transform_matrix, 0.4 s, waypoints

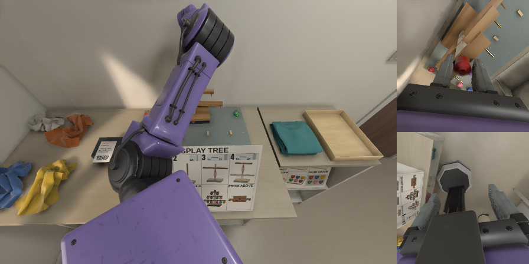R 385 -177 391, 0 0 -100, 0 -100 0, 94. L 430 651 309, 0 0 -100, -5 -100 0, 37. Base. Head 57 52. Camera 91 64 710, 34 52 -78, 84 -54 0
right matrix: 1.000 0.001 0.000 0.385 0.001 -1.000 0.000 -0.177 0.000 0.000 -1.000 0.391; gripper: 0.094
left matrix: 0.999 -0.054 0.000 0.430 -0.054 -0.999 0.004 0.651 0.000 -0.004 -1.000 0.309; gripper: 0.037
base: 0.000 0.000 0.000
head: 1.001 0.899

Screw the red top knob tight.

right matrix: 1.000 0.001 0.001 0.385 0.001 -1.000 0.000 -0.177 0.001 0.000 -1.000 0.391
left matrix: 0.997 -0.080 0.001 0.430 -0.080 -0.997 0.004 0.651 0.001 -0.004 -1.000 0.309; gripper: 0.021
